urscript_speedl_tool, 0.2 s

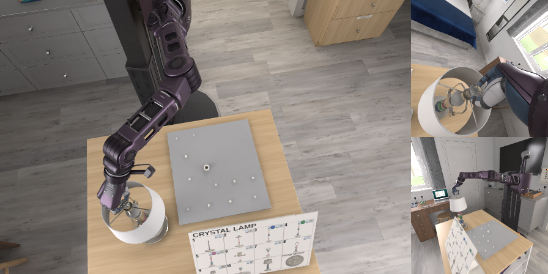R -253 832 187, 1 100 1, -47 1 -88, 12, tips 11 22 104, 13 55 105, 6 37 58, -8 33 52, -18 33 47. Base. Camera 1248, -3 91 42, 100 3 0

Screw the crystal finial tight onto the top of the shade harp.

speedl(in_tool([-0.001, 0.002, -0.001, 0.00, -0.02, 1.98]), a=5)
rq_move(255)
set_thumb([0.000, 0.011, -0.003])
set_index([0.000, -0.008, -0.004])
set_middle([0.000, 0.000, -0.007])
set_ring([0.000, 0.000, 0.000])
set_little([0.000, 0.000, -0.005])
set_base([0.000, 0.000, 0.00])
